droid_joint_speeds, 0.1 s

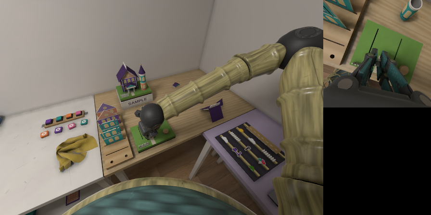R joints 111 20 70 136 72 64 87, 478 109 88, 30 21 -93, 57 -82 0, 11. Torso joints 589. Base. Head 5 45. Camera 131 6 620, 71 6 -70, 8 -100 0

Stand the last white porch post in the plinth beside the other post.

[-0.01, -0.01, -0.01, 0.00, -0.02, 0.00, 0.01, 0.94, 0.000, 0.000, 0.000, 0.00, 0.00, 0.00]
